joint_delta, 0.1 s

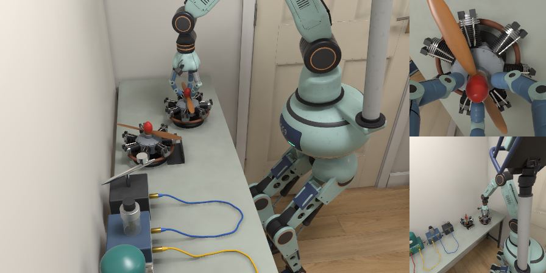R joints 22 14 115 6 43 37, 374 -158 921, 0 1 -100, 44 -90 -1, 36, tips 0 -26 146, 23 13 146, -22 13 146. Torso joints 230. Base. Camera 762 1075 1618, -28 -77 -57, -94 35 0

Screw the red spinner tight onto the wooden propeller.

R498500499495501211500t500500500i500500500m500500500
